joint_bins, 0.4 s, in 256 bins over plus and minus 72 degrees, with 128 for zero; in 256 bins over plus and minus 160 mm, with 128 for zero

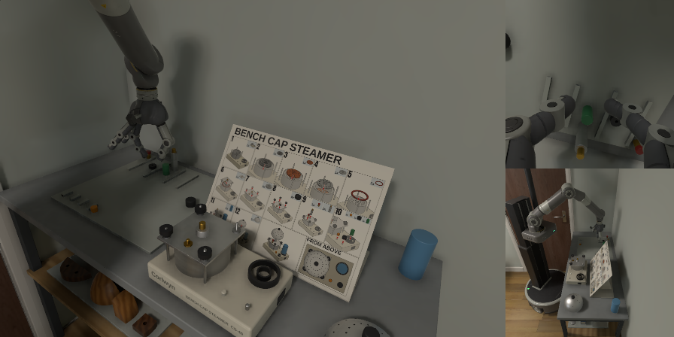R joints -31 48 14 89 -28 53 -94, 522 398 922, -1 -1 -100, -65 76 0, 36, tips 0 -30 176, 30 124 157, 0 29 178, -30 125 157. Torso joints 833. Base. Camera 282 -511 1342, 51 73 -45, 84 -54 7

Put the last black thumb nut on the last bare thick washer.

129 142 141 109 111 138 72 60 128 128 128 128 128 128 128 128 128 128 128 128 128 128 128 128
